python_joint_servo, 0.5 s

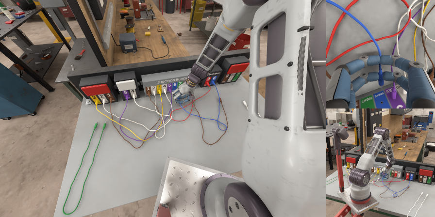R joints -18 43 111 38 34 -132, 702 239 36, -14 31 -94, -43 84 34, 0, tips 19 -7 129, 18 5 130, -18 10 129, -18 -11 129. Torso joints 484. Base. Head 16 55. Camera 242 210 594, 55 16 -82, 28 -96 0
arm.servo_j([-0.315, 0.759, 1.935, 0.657, 0.592, -2.301])
arm.gripper.move(0.000)
arm.move_thumb(0.019, -0.007, 0.129)
arm.move_index(0.018, 0.005, 0.130)
arm.move_middle(-0.018, 0.010, 0.129)
arm.move_ring(-0.018, -0.011, 0.129)
torso.move(0.484)
base.move(0.000, 0.000, 0.000)
head.move(0.282, 0.962)

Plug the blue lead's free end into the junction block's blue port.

arm.servo_j([-0.326, 0.807, 1.810, 0.586, 0.659, -2.196])
arm.move_thumb(0.019, 0.010, 0.116)
arm.move_index(0.018, -0.021, 0.107)
arm.move_middle(-0.018, -0.015, 0.110)
arm.move_ring(-0.018, 0.015, 0.110)
base.move(0.000, 0.000, 0.001)
